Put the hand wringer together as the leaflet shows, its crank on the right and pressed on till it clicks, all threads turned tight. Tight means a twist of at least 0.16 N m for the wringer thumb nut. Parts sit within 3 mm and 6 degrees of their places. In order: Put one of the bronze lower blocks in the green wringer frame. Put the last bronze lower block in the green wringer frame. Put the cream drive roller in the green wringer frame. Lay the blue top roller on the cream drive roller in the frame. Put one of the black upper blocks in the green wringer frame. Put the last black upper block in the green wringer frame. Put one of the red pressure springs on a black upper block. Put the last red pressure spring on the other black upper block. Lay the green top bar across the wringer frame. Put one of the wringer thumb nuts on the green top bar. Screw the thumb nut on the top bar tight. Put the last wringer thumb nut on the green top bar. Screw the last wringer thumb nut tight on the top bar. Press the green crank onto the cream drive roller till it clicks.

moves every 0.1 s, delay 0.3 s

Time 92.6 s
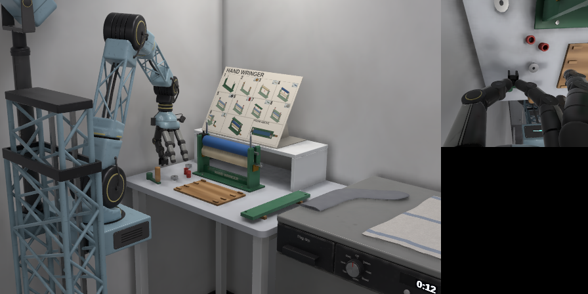C515 R445663825496600492564496423004t500483675i530603672m500511678r470603673e423536734

R549466477499498499500
R549467477
R548466477499499500500
R548467477499498500500
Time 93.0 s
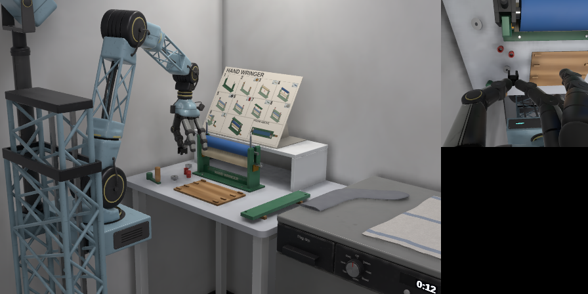C515 R465648815496600492566497425004t500483675i530597675m500511678r470599675e424533725

R548467477
R548467476
R549467477500499500500
R550468477500498500500
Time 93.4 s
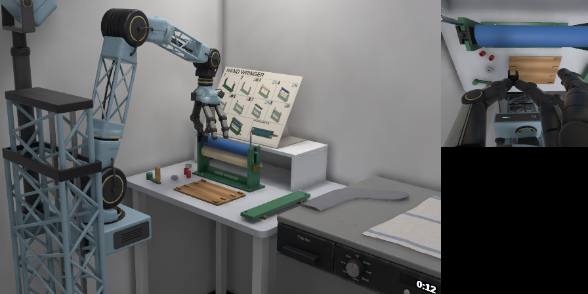C515 R485633805496600491568496426004t500483675i530594676m500511678r470598675e425532720

R550473479499498499500
R550480482
R545490488500499500500
R538502494500499500500e524509508
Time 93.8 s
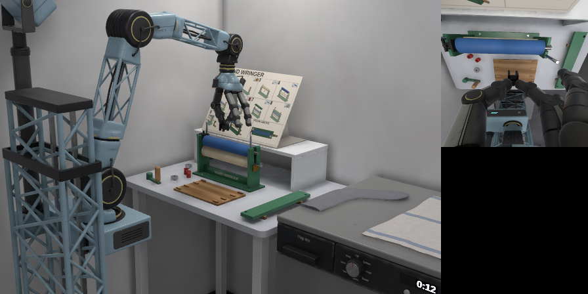C515 R506619795496600492569497428004t500483675i530594676m500511678r470598675e430532719

R528508498e520508507
R519508500499499499500e514506505
R512506500e508504504
R507503500
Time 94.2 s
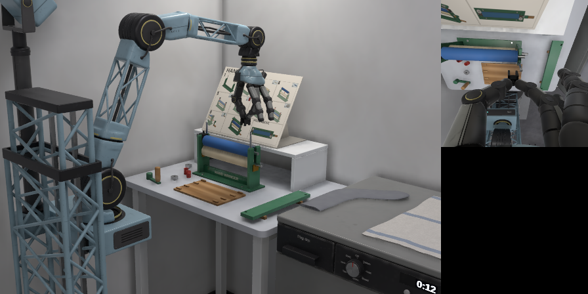C515 R525614789496600491570497429004t500483675i530594676m500511678r470598675e439536722

R504502500
hold
hold
hold
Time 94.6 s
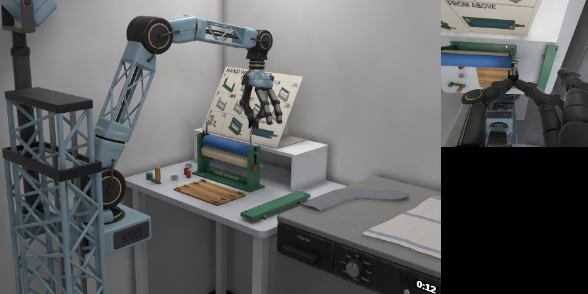C515 R531617789497599491571496430004t500483675i530594676m500511678r470598675e444538724

hold
hold
hold
R500501500
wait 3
R499506502498500499500
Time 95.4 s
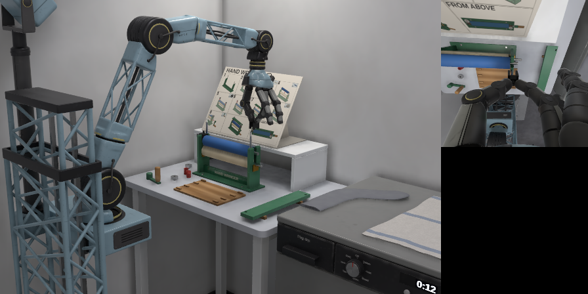C515 R531617789497600491571496430004t500483675i530594676m500511678r470598675e444538724

R499515503497499498500
R500525503
R500530500
R500531499499500500500
